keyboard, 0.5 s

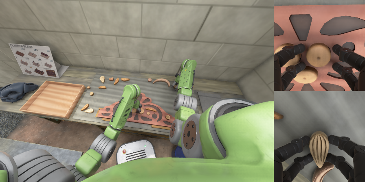R 363 680 506, 0 100 0, -73 0 -68, 29, tips 18 -23 146, 18 22 146, -18 18 146, -18 -18 145. L -28 670 279, 0 100 0, -98 0 18, 46, tips 19 30 147, 18 -32 147, -18 -33 147, -18 33 146. Base. Camera 725, 0 83 56, 100 0 0

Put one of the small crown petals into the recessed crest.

R> a31 r34 s15 q8 x15 middle 0 -1 -1 L> a39 r24 e8 x3 index 0 2 0 middle 0 3 0 ring 0 -2 0
